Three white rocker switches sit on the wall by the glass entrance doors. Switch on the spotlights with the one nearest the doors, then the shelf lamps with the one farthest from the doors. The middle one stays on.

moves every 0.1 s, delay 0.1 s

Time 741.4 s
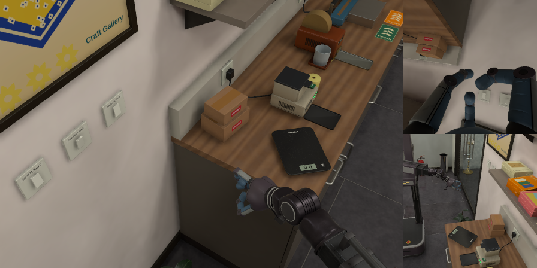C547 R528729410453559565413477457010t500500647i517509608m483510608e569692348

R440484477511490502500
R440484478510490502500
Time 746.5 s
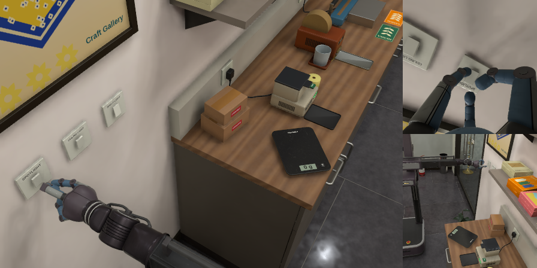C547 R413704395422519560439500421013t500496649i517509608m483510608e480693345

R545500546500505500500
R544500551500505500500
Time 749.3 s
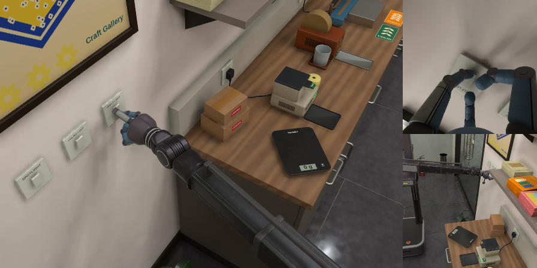C547 R445704457434520573426500433010t500500646i517509608m483510608e502693394

R521501487
R534500480
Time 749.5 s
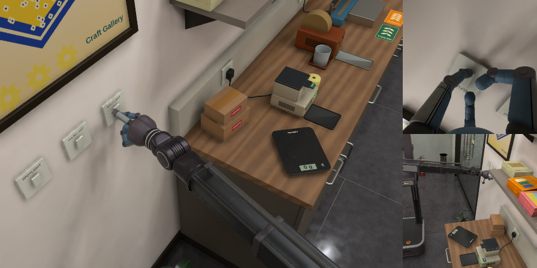C547 R445705456434519572426500433011t500498648i517509608m483510608e502693393

R542499475t500502499
R542499476t500502498
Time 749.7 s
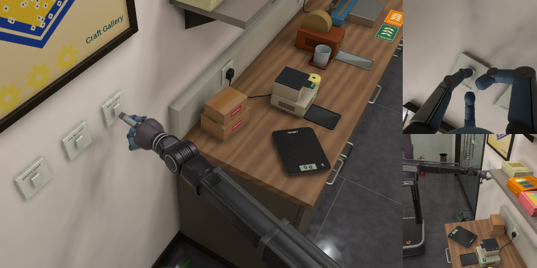C547 R452705452434519572426500433011t500498648i517509608m483510608e507693389

R535500480
R526500485
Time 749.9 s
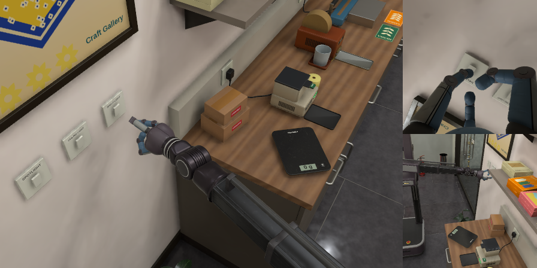C547 R459705447434519573426500433010t500500647i517509608m483510608e514693385

R513500491
hold
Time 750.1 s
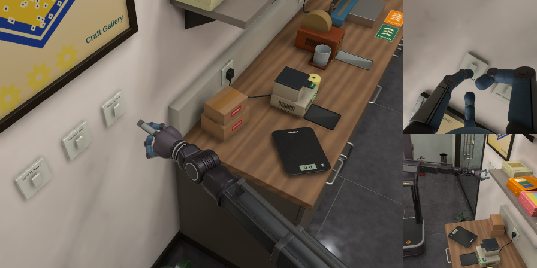C547 R464704445434519573426500433010t500500646i517509608m483510608e520693381

hold
hold
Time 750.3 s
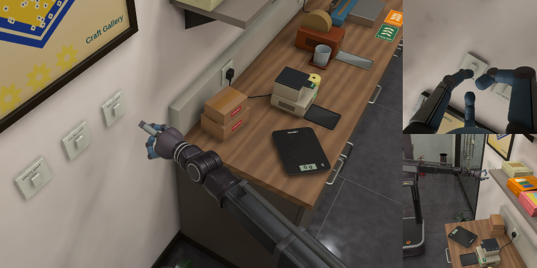C547 R464705444434519573426500433010t500500646i517509608m483510608e521693380

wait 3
R499499498
R498499498
hold
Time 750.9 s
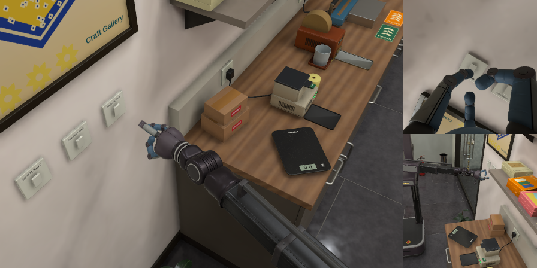C547 R464705444434519573426500433010t500500646i517509608m483510608e521693381

hold
hold
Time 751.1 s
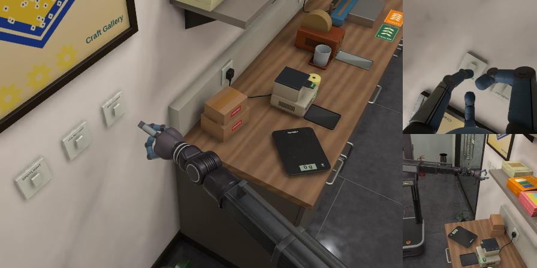C547 R464705444434519573426500433010t500500646i517509608m483510608e521693380

hold
hold
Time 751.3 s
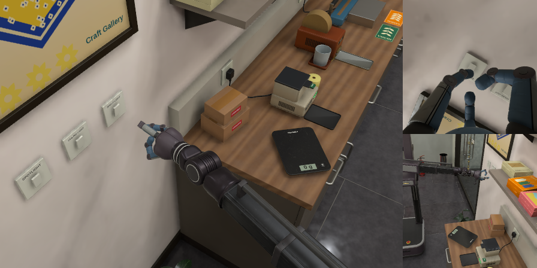C547 R464705444434519573426500433010t500500646i517509608m483510608e521693380

hold
hold
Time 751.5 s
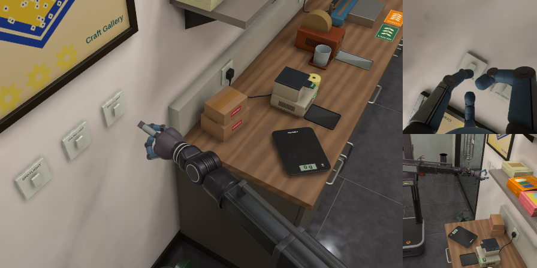C547 R464705444434519573426500433010t500500646i517509608m483510608e521693380

hold
hold
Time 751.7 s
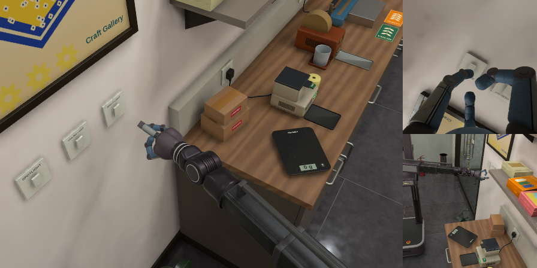C547 R464705444434519572426500433010t500500646i517509608m483510608e520693380

done
